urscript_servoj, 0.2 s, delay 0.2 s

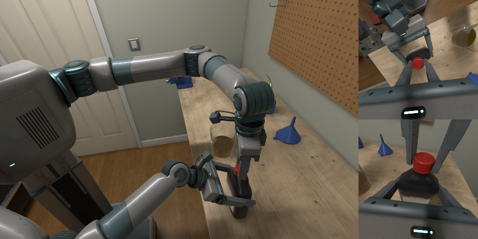R joints 56 -14 -77 72 -166 51 45, 660 379 121, 59 61 -53, 71 -70 0, 113. L joints 89 51 -85 91 -91 94 -111, 648 367 220, 0 0 -100, -49 87 0, 39. Torso joints 843. Camera 760 -1 718, -54 57 -62, 78 62 -11
servoj([0.9757, -0.2429, -1.3398, 1.2504, -2.8953, 0.8817, 0.7823]) # right
rq_move(30) # right
servoj([1.5505, 0.8946, -1.4766, 1.5876, -1.5863, 1.6465, -1.9326]) # left
rq_move(178) # left
set_torso([0.843])

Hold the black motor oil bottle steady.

servoj([0.9851, -0.2345, -1.3463, 1.2479, -2.8572, 0.8558, 0.7502]) # right
rq_move(50) # right
servoj([1.5651, 0.8962, -1.5046, 1.5872, -1.5757, 1.6298, -2.0906]) # left
rq_move(198) # left
